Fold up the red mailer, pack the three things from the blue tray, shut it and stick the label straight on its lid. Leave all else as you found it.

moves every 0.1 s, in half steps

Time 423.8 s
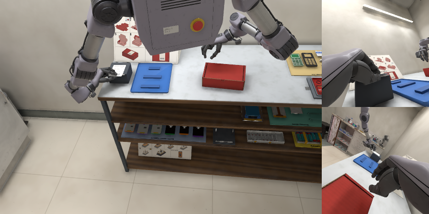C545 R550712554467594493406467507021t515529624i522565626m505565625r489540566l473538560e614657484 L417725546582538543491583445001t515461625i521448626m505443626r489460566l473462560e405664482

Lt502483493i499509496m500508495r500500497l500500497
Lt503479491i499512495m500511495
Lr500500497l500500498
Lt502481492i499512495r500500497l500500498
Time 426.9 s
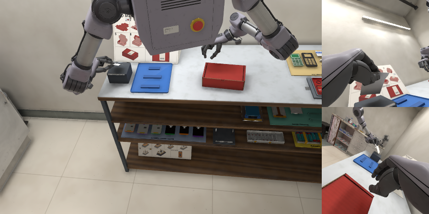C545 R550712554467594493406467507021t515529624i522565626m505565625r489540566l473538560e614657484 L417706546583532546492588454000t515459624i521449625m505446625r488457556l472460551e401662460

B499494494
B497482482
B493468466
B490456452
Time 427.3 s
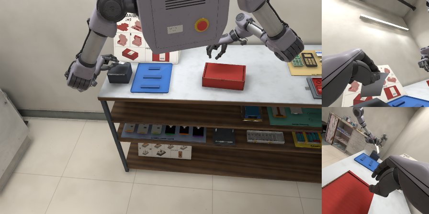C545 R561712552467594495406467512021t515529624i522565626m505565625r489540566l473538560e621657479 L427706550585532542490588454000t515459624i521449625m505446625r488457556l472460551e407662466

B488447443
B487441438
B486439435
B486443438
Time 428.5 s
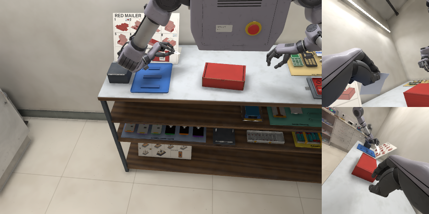C545 R628712525467594506415467541021t515529624i522565626m505565625r489540566l473538560e662657436 L501706564594532513476588459000t515459624i521450626m505446625r488457556l472460551e455662491

hold
hold
hold
hold
hold
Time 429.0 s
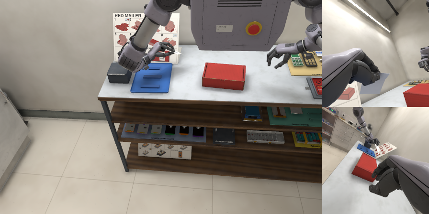C545 R628712524467594506415467541021t515529624i522565626m505565625r489540566l473538560e662657436 L501706564594532513476588459000t515459624i521450626m505446625r488457556l472460551e455662491

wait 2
R495500503499500502500 L505500497
R468500520501504511500 L533500484498496501500
R435500541505506522500 L566500470496492501500
R419500549505508526500 L583500462496490501500
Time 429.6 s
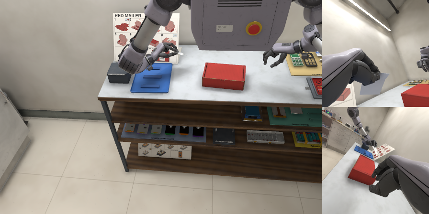C545 R622712529460591508418461542021t515529624i522565626m505565625r489540566l473538560e656663439 L508706561593532515477587457000t515459624i521450626m505446625r488457556l472460551e456664485

R416498552505508526500 L584498462496490501500t503486494i499512494
R420498551504508526500 L583498462495490503500t503484494i499513494m500504498
R420498551504508526500 L583498462495490503500t504481492i499513493m500506497
R419500549505508526500 L583498462496490501500
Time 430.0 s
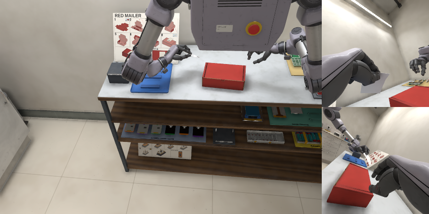C545 R603711540443581513430444545021t515529624i522565626m505565625r489540566l473538560e637673447 L526706554592534521479586453000t515459624i521450625m505446625r488457556l472460551e461666471

R419500549505508526500 L583498462498492501500
R418500551505508526500 L583500462497492503500t504482493i499514494
R426500546504506524500 L582498464495490503500
R453500531502504515500 L584498462495490503500
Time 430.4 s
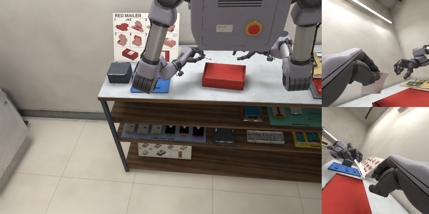C545 R586711550430569519444431546021t515529624i522565626m505565625r489540566l473538560e621677455 L543706546589536526481584449000t515459624i521450625m505446625r488457556l472460551e473669458

R482500512500502506500 L585500460496490501500
L585500460496492501500
L583500462495492503500t503489496i499511495m500502499
L568506470495492503500t503487495i499512494m500503498
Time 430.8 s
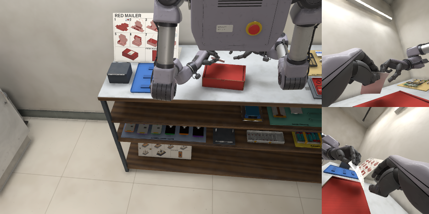C545 R584710552428567519447429547021t515529624i522565626m505565625r489540566l473538560e619677457 L559706540588538530483582446000t515459624i521450625m505446625r488457556l472460551e493670445

L552516475496494501500t503489496i499511495m500502499
L525528482t503486495i499512495m500504499
L505538489t503489496i499511495m500503499
L496540491
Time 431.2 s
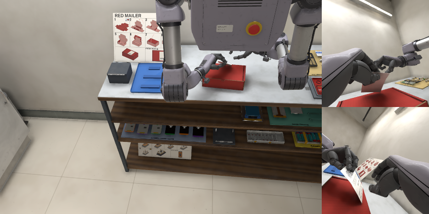C545 R584710552428567519447429547021t515529624i522565626m505565625r489540566l473538560e619677457 L568711535586539533485581443000t515459624i521450625m505446625r488457556l472460551e501669443

L497536489
L497534489
L495532488
L496530491
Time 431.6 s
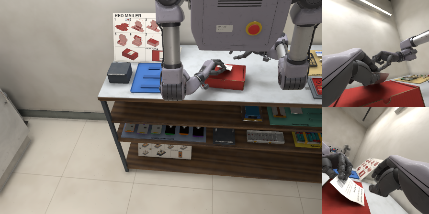C545 R584710552428567519447429547021t515529624i522565626m505565625r489540566l473538560e619677457 L567718532586539533485581443000t515459624i521450625m505446625r488457556l472460551e500671446

L498528491
L498526493
L498524493
L499516496
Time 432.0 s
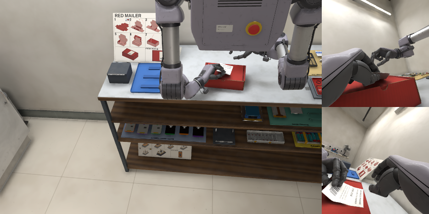C545 R583710552428567519447429547021t515529624i522565626m505565625r489540566l473538560e619677457 L566724531586539533485581443000t515459624i521450625m505446625r488457556l472460551e499672449

hold
hold
hold
hold
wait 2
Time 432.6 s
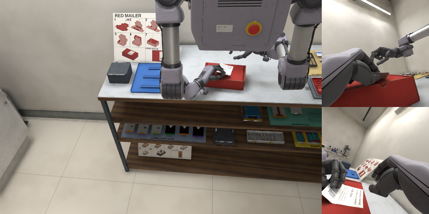C545 R584710552428567519447429547021t515529624i522565626m505565625r489540566l473538560e619677457 L566725531586539532485581443000t515459624i521450625m505446625r488457556l472460551e499672449

hold
hold
L500496500495494497500
L500494500489488493500
R501500498 L500496500486486490500
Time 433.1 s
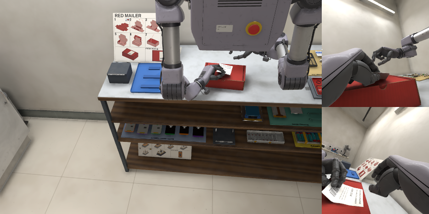C545 R584710552428567519447429547021t515529624i522565626m505565625r489540566l473538560e619677457 L566724531586538535490578439000t515459624i521450625m505446625r488457556l472460551e500671447

L502500501486486490500
L501504502487488493500
L500508500489492495500
L500506500495496497500
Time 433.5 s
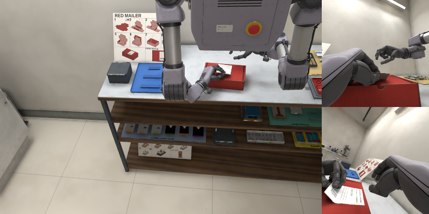C545 R584710551428567519447429547021t515529624i522565626m505565625r489540566l473538560e619677456 L566725531585537538499573432000t515459624i521450625m505446625r488457556l472460551e502670445

L500502500
hold
hold
hold
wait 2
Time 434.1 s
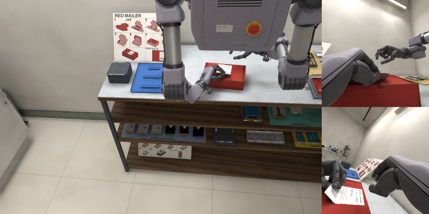C545 R584710551428567519447429547021t515529624i522565626m505565625r489540566l473538560e619677456 L567725531585536538500573432000t515459624i521450625m505446625r488457556l472460551e502670446

hold
hold
R466520503 L500500500501498498500
R434540505 L500500500499496498500
R431552504 L498500499499496498500
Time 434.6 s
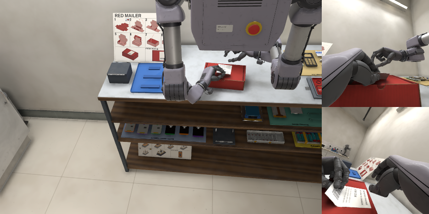C545 R575716552428567519447429547021t515529624i522565626m505565625r489540566l473538560e613677458 L566725531584536540502573431000t515460624i521450625m505446625r488457556l472460551e502670446

R456552503 L501498498499496496500
R481542501
R494530500 L502500499
R500522500
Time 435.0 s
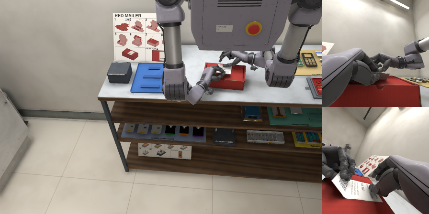C545 R571724552428567519447429547018t516532624i522565626m505565625r489540566l473538560e608677462 L567725531584534541504573431000t515459624i521450625m505446625r488457556l472460551e502670445

R502520501 Lt502488496m500504498
R501516498t498494501 Lt503486495i499512495m500505498
R501508498t497491502 Lt503484494i499513494m500505497
R497490495t496488503 Lt504483493i499514494m500506497
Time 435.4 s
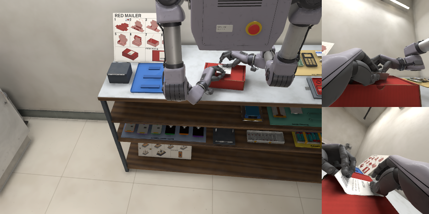C545 R571725552428567519447429547013t517537622i522565626m505565625r489540566l473538560e609677462 L567725531584534541504573431000t514459624i521450625m505446625r488457556l472460551e502670445

R497474489t496486503 Lt504482493i499515494
R495476474t497487502 Lt503485495i499513495m500504498
R491488463t499495501 Lt503488496i499511495m500503499
R490504466t501503500 L500500500
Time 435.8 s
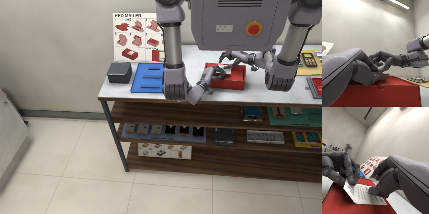C545 R569721547428567519447430547027t513523625i522565626m505565625r489540566l473538560e606677456 L567725531585534541504573431000t515460624i521451625m505446625r488457556l472460551e502670445

R493516480
R496522491t501505499
R500524494
R499518496
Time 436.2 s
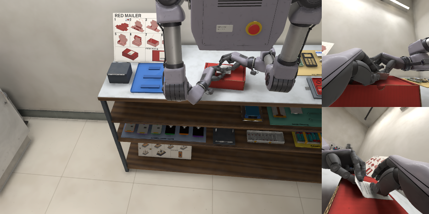C545 R569725545428567520447429547014t516536622i522565626m505565625r489540566l473538560e606677455 L567725531585534541504573431000t514460624i521450625m505447625r488457556l472460551e502670445

R499512498t500493502 Lt502491497i499509497m500502499
Rt499490503 Lt501497499i500503499m500501500
Rt499487503 Lt500501500i500500499m500499500
Rt499485503 Li500497501
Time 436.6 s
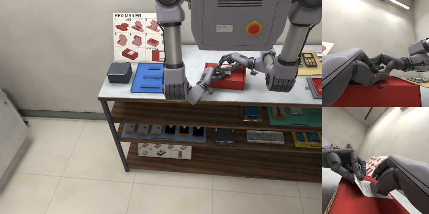C545 R569725545428567519447429547013t516537622i522565626m505565625r489540566l473538560e606677455 L567725531585534541504573431000t514462624i521451625m505446625r488457556l472460551e502670445

Rt498484503 Lt501500500i500497500m500498500
Rt498482503 Li500495501m500498500
Rt498481503 Lt500503500i500495500m500497500
Rt497480503 Lt500508500i501491500m500494500r500501503l500501502
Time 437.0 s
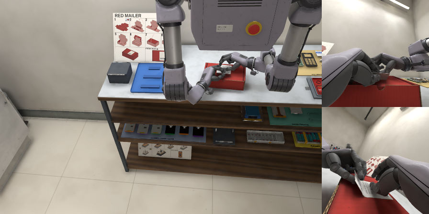C545 R569725545428567520447429546014t517536622i522565626m505565625r489540566l473538560e606677455 L567725531585534541504573431003t514462624i521446626m505443625r488457556l472460551e502670445

Rt497479504 Lt501510500i501492500r500501505l500502505
Rt497478504 Lt501510500m500496500r500501505l501502506
Rt496477503 Lr500501505l500501505
Rt496476503 Lt502507501r500501505l500500503
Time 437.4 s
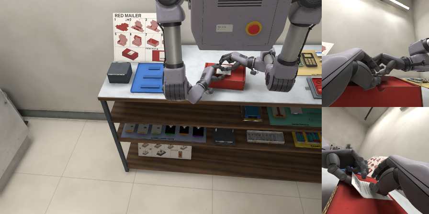C545 R569725545428567520447429546016t517534623i522565626m505565625r489540566l473538560e606677455 L567724532585534541504573432015t515468623i522439626m505438625r488458562l473462558e502670446

Rt495475503 Lr500502504l500500502
Rt495474502 Lr500501503
Rt495473502 Lt501506501
Rt494472502
Rt494472502
Rt494471502 L500502492
